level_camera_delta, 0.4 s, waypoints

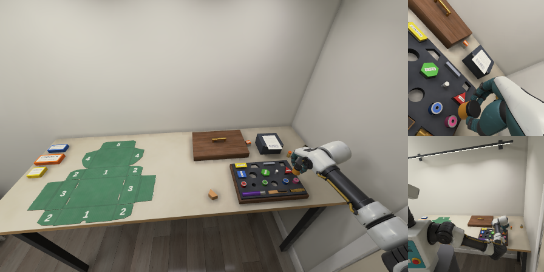R 431 594 500, 16 99 3, -17 0 99, 28, tips 15 25 124, 23 69 125, 6 68 126, -10 42 56, -22 42 50. Base. Camera 706, 0 63 77, 100 0 0

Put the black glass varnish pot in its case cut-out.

R334503513500456500486t501513497i499494499m500494498r500500501l500500500 B500500500
